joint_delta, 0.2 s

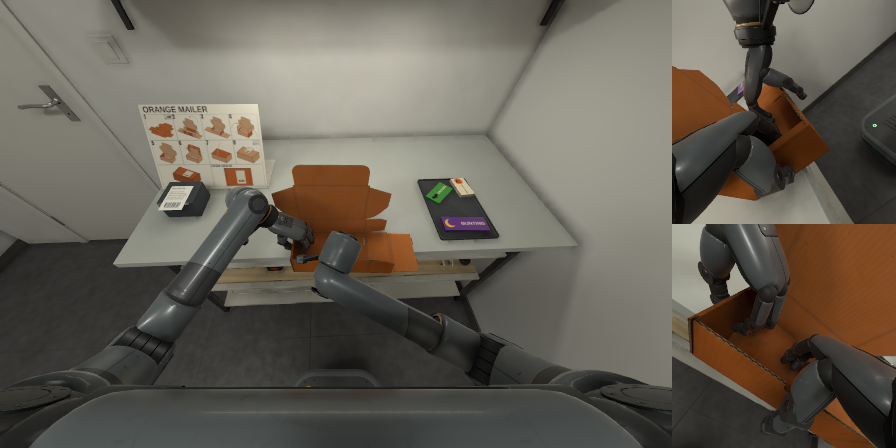R joints 16 19 -57 111 -5 -89 65, 450 3 843, -10 0 -100, 99 -3 -10, 79, tips 17 -2 124, 28 95 125, 6 94 124, -17 95 121. L joints 16 28 -20 105 65 -86 -56, 489 120 855, 1 -2 -100, 1 100 -2, 13, tips 16 -33 121, 25 -60 122, 6 -65 122, -14 -67 120. Torso joints 697. Base. Head 0 52. Camera 121 1 1445, 62 0 -79, 0 -100 0

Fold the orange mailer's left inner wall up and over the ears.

R502498507487526504488503t500500500i500501500m500505501r500500500 L511498482491483499513487t503477492i499508498m500505499r500503500 T499 B500500500 E500500
